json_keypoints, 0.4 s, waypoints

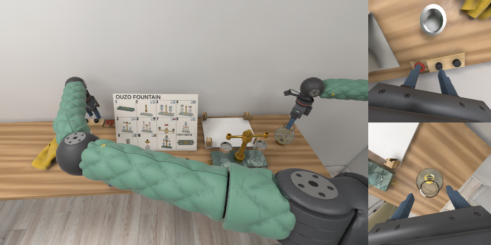R 644 -31 160, 0 0 -100, 80 -60 0, 80. L 653 1016 107, 13 -6 -99, 34 94 -1, 46. Base. Camera -89 486 816, 72 3 -69, 7 -100 2
{"right": {"points": [644.6, -30.4, 280.3, 604.3, -0.5, 160.4, 684.4, -60.8, 160.3]}, "left": {"points": [637.5, 1023.8, 225.7, 664.3, 1047.0, 106.5, 642.0, 985.4, 107.5]}, "base": [0.0, 0.0, 0.000]}

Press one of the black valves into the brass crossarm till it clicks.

{"right": {"points": [643.3, -29.8, 280.9, 603.4, -0.1, 160.8, 683.6, -60.4, 161.1]}, "left": {"points": [668.5, 1048.5, 200.5, 693.7, 1074.4, 81.5, 675.0, 1011.6, 82.0]}, "base": [0.3, -0.6, -0.001]}
